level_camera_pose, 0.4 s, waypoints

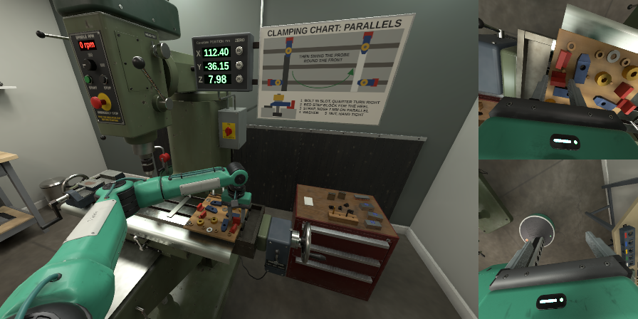R 538 172 -30, 0 100 0, 85 0 -53, 110. L -12 517 564, -1 100 1, -97 -1 23, 40. Base. Head 32 24. Camera 552, 0 41 91, 100 0 0
R635543242500600500585500447110 L497629391499600501403499523040 B500500500 E500500

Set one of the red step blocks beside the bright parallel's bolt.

L497629391500600501403500523000
